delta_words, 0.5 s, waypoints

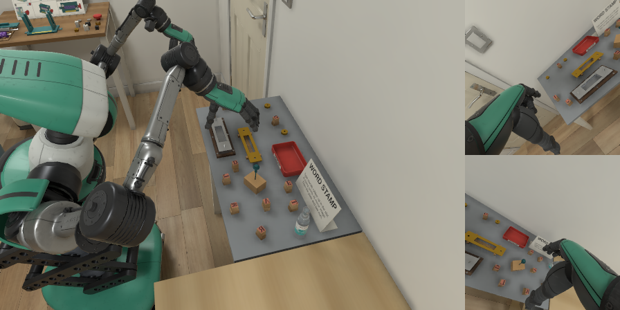R -11 489 586, 0 100 0, 100 0 10, 96, tips 15 -12 123, 21 106 124, 4 106 125, -13 107 122, -28 104 102. L -180 533 995, 0 100 0, -99 0 -10, 72, tips 15 12 123, 16 -105 124, 6 -44 79, -10 -39 71, -22 -39 65. Camera 765, -1 72 69, 100 1 0

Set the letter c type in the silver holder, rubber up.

R right 0 L right 15 down 20 near 4 cw 10 tipright 1 close 20t500487501i500517501m500500495r500499495l501500494
